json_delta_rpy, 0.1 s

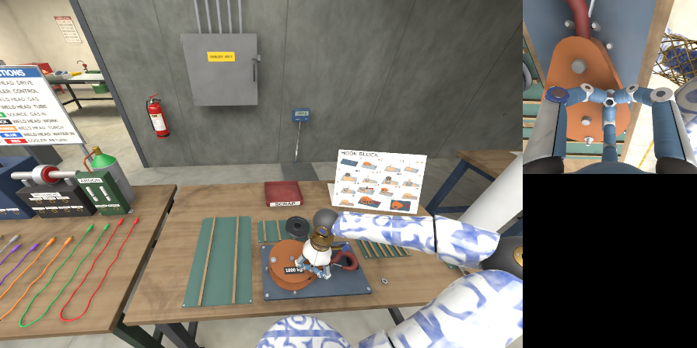R 366 -30 75, 1 0 -100, -91 41 -1, 12, tips 0 -14 132, 11 7 131, -13 7 132. Base. Camera 28 151 745, 80 0 -60, -1 -100 0

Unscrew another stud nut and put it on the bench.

{"arm": {"position": {"x": -0.3, "y": 0.1, "z": 0.1}, "rotation": {"roll": 0.0, "pitch": 0.0, "yaw": 1.2}, "grip": 0.00}}
